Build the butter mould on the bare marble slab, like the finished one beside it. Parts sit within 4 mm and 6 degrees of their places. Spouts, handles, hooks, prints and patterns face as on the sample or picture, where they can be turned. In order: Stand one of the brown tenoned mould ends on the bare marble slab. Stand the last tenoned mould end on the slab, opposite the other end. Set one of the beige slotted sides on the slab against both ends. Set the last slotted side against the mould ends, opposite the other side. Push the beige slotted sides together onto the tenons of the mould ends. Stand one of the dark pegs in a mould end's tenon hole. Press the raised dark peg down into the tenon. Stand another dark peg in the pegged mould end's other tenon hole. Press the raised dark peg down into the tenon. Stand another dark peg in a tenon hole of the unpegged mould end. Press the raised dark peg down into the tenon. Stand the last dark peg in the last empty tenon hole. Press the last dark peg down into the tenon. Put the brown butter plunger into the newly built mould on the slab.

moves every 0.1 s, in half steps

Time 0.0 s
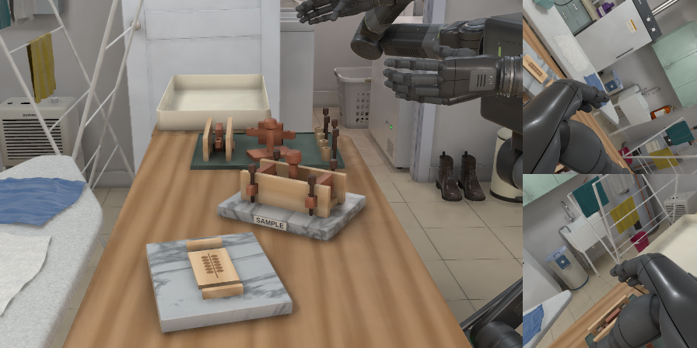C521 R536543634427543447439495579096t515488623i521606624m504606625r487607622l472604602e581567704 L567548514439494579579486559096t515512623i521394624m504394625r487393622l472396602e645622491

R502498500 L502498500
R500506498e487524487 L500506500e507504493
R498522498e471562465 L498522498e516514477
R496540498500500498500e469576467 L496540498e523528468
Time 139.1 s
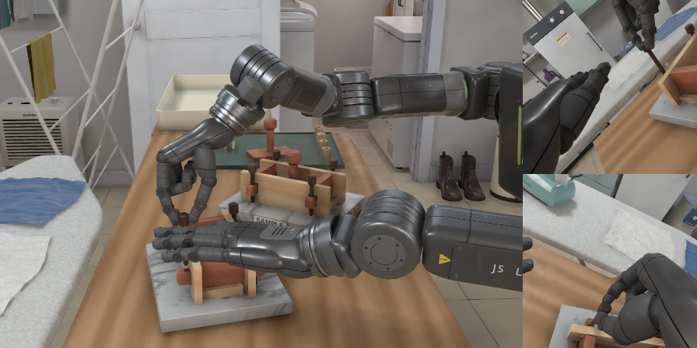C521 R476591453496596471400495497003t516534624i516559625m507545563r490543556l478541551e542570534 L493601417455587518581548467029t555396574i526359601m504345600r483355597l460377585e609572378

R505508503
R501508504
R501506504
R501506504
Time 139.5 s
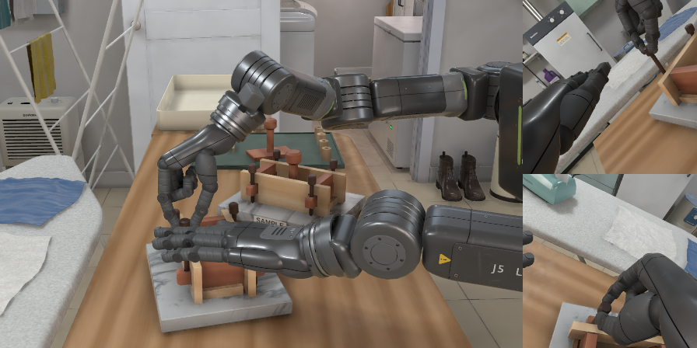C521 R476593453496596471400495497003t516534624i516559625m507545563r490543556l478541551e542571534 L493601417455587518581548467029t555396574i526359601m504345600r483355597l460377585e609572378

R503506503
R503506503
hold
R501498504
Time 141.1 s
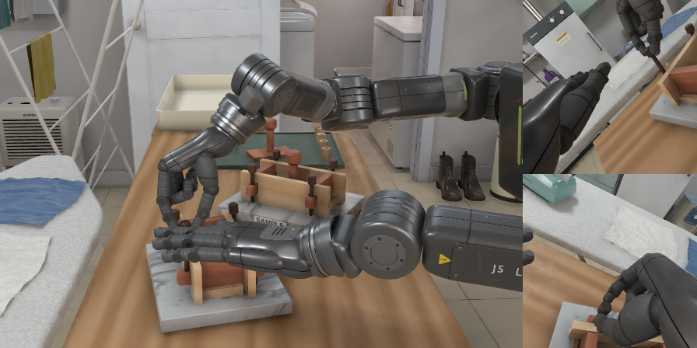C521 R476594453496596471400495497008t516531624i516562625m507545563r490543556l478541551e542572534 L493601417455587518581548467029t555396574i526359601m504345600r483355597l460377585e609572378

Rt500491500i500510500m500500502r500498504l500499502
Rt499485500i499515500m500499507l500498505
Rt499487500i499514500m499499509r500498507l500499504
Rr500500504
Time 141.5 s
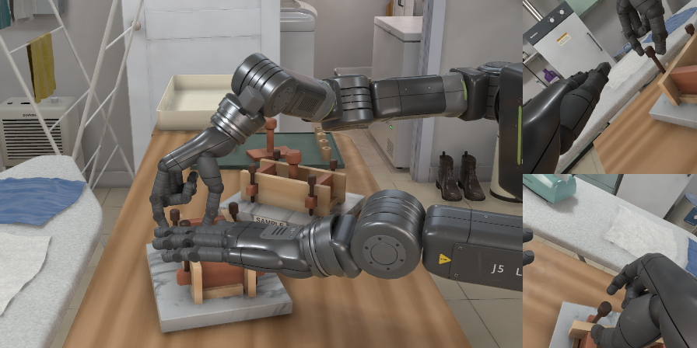C521 R476594453496596471400495497029t515517624i515577625m506543571r490541561l478540556e542572534 L494601417455587518581548467029t555396574i526359601m504345600r483355597l460377585e609572378

Rm500500504r500500502l501500502
Rm500500502r500500502
Rm500500502l500500502
Rr500500502l500500502
R501480504r500500502
R502458508
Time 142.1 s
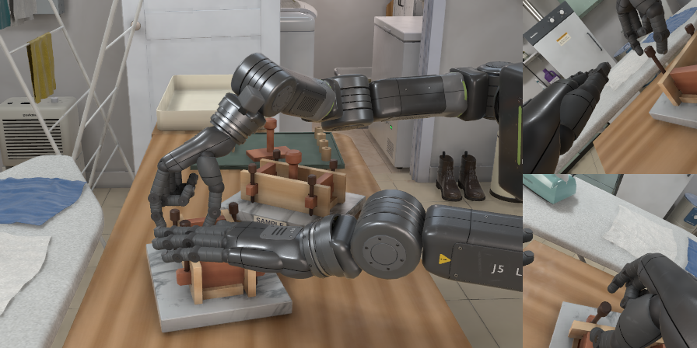C521 R476593453497596471400496497032t515515624i515579625m506543574r490541565l478540558e542571534 L493601417455587518581548467029t555396574i526359601m504345600r483355597l460377585e609572378

R509446531504500501500r500499501
R515454562506500500500l501499501
R518466595509500501500
R521476611511500501500
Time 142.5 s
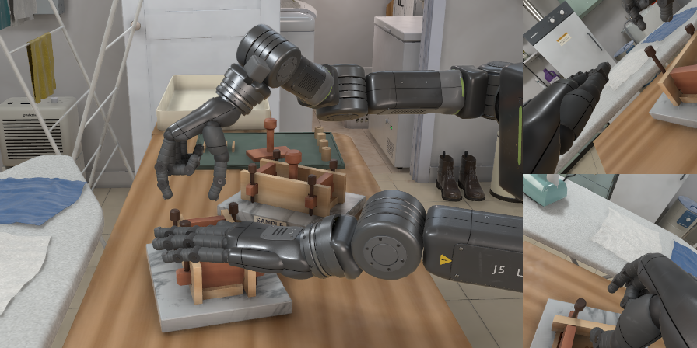C521 R478585463496597474400495497032t515515624i515579625m506543574r490540566l479539559e540569543 L494601417455587518581548467029t555396574i526359601m504345600r483355597l460377585e609572378

R525484616513500500500e489504595
R525488618514500498500e494498596
R525490616512500498500
R523492618512500498500
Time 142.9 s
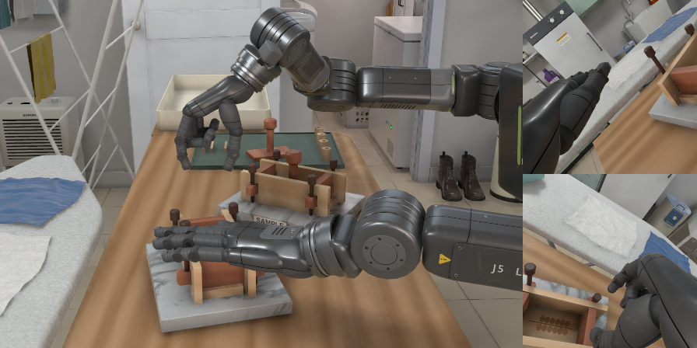C521 R483582486495598482400495497032t515515624i515579625m506543574r490540566l479539560e538570562 L494601417455588518581548467029t555396574i526359601m504345600r483355597l460377585e609573378

R524492620513500500500
R524494620515500500500
R526496620515500500500
R525498618512500498500e527500588
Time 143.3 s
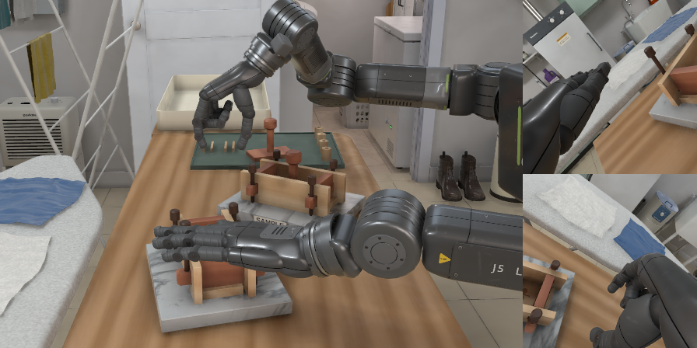C521 R487581509495599491400494497032t515515624i515579625m506543574r490540566l479539560e541571580 L494601417455587518581548467029t555396574i526359601m504345600r483355597l460377585e609572378

R525496618512500498500e531498587
R525496618513500500500e536498585
R525498616515500500500e540502582
R523498618513500500500e545500580
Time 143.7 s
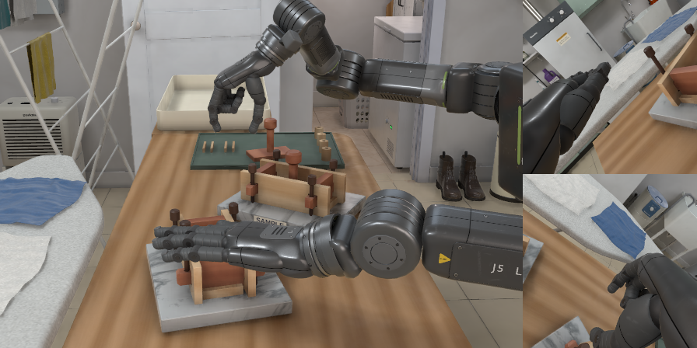C521 R492581532494600499400494497032t515515624i515579625m506543574r490540566l479539560e548571598 L493601418455587518581548467029t555396574i526359601m504345600r483355597l460377585e609572378

R523498616512500498500
R523498616513500500500
R525500616513500500500
R525502616513500500500
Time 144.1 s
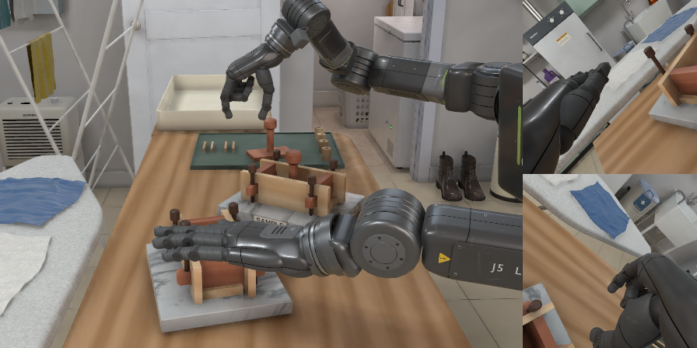C521 R496582556494600508400495496032t515515624i515579625m506543574r490540566l479539560e559572613 L493601418455587518581548467029t555396574i526359601m504345600r483355597l460377585e609572378

R525500616513500500500
R525502616515500500500
R525504616515500500500
R524506614513500500500
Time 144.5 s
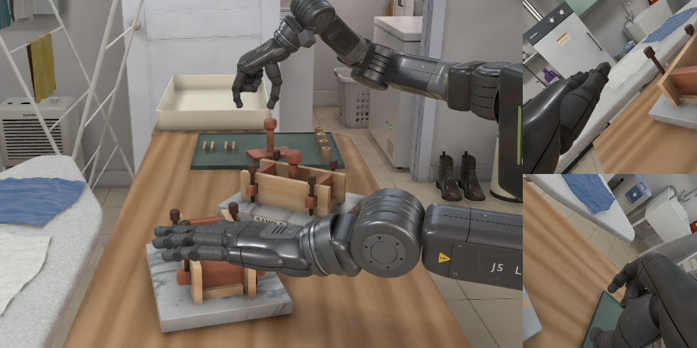C521 R500582579494598517400495495032t515515624i515579625m506543574r490540566l479539560e573572625 L493601418455588518581548467029t555396574i526359601m504345600r483355597l460377585e609572378

R524510614513502500500
R524510614513502500500
R526514611513500500500
R524518608511500501500
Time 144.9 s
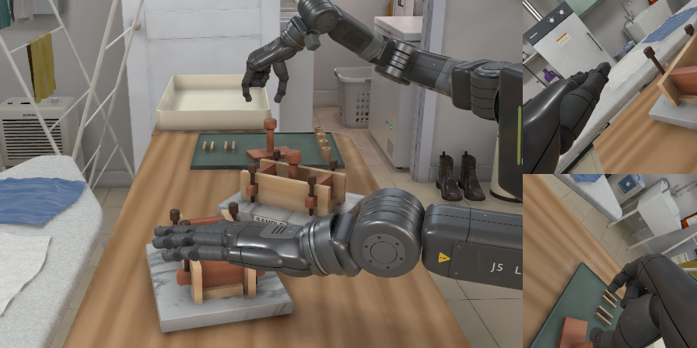C521 R505585602494597525400495495032t515515624i515579625m506543574r490540566l479539560e589571634 L493601418455588518581548467029t555396574i526359601m504345600r483355597l460377585e609573378

R520526592511500501500
R517530576509500501500
R511534551506500500500
R509536529
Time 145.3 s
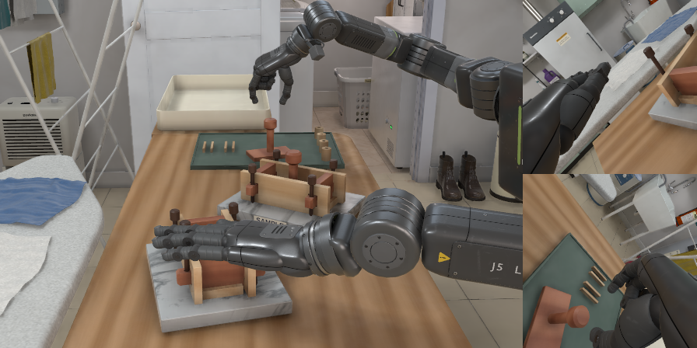C521 R508591618494595530400495495032t515515624i515579625m506543574r490540566l479539560e602569638 L493601418455588518581548467029t555396574i526359601m504345600r483355597l460377585e609573378

R505526511
hold
hold
R501498498
hold
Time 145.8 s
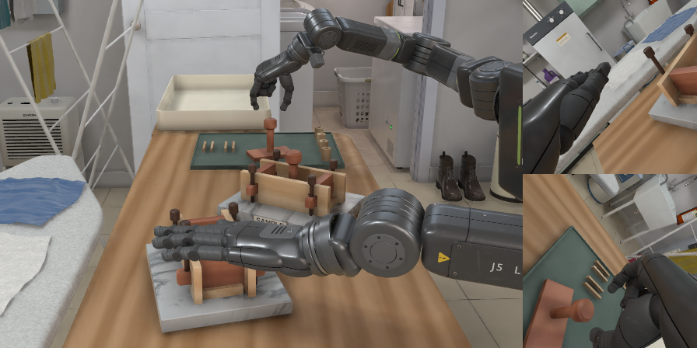C521 R508595619494595530400495495032t515515624i515579625m506543574r490540566l479539560e604568639 L493601418455588518581548467029t555396574i526359601m504345600r483355597l460377585e609573378

R503502497 L499498504
R505516494 L492498521500504500500
R505530494 L483498541500510500500
R503536497 L472498559500514500500
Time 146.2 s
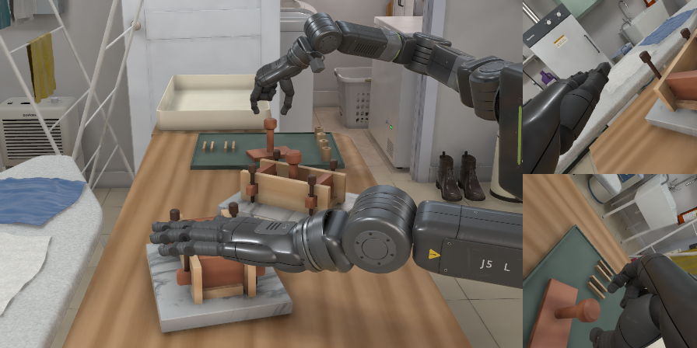C521 R508598619494595531400495495032t515515624i515579625m506543574r490540566l479539560e605568639 L492601422456588519580548464029t555396574i526359601m504345600r483355597l460377585e606573380

R501534498 L464498574500516500500
R502528499 L460498588500518500500e437508546
R502518499 L456498595500520500500e431510556
L454498597501522502500e430512565
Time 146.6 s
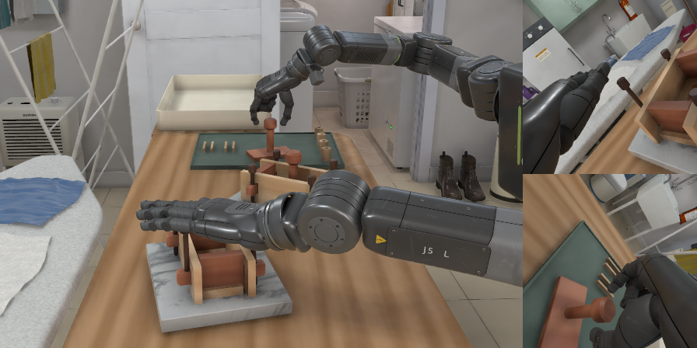C521 R508604619494595531400495495032t515515624i515579625m506543574r490540566l479539560e606567639 L484601438459588524575548455029t555396574i526359601m504345600r483355597l460377585e594575389

R504500499e498506501 L456502595501522502500
L456506591501520502500
L460514583500518500500
L467520569500516500500
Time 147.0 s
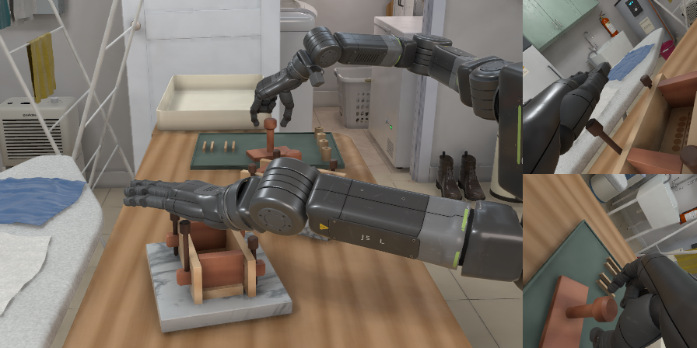C521 R508605619494595530400495495032t515515624i515579625m506543574r490540566l479539560e606568639 L475603457462588530568548445029t555396574i526359601m504345600r483355597l460377585e581579403

L476528551500512500500
L488532529
L497534511
L500528500501500502500
